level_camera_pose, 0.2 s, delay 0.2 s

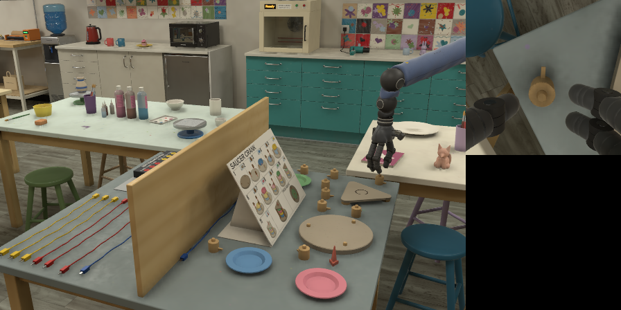R 593 703 1807, 0 100 0, -76 1 -65, 47, tips 0 -35 177, 15 34 178, -15 34 178. Base. Camera 786, -1 34 94, 100 2 0
R648676702500600500424501435047t500500500i500500500m500500500 B500500500

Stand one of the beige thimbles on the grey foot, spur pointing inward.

R648685702500600500424500435034t500508500i500494500m500494500
